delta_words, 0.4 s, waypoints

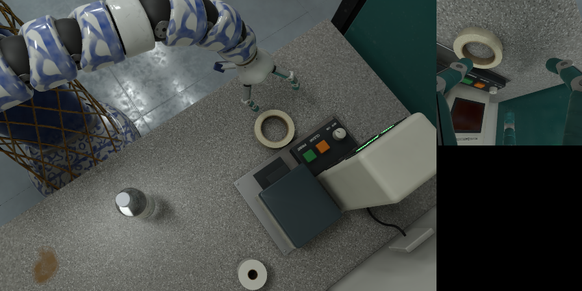R 135 812 357, 47 88 -10, 59 -23 77, 113, tips 0 -65 147, 56 33 147, -56 33 147. Camera 939, 0 97 24, 100 0 0

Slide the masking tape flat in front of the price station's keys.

R right 33 down 34 near 25 tipnear 1 ccw 4 tipright 12 open 1t500500500i501500500m500500500
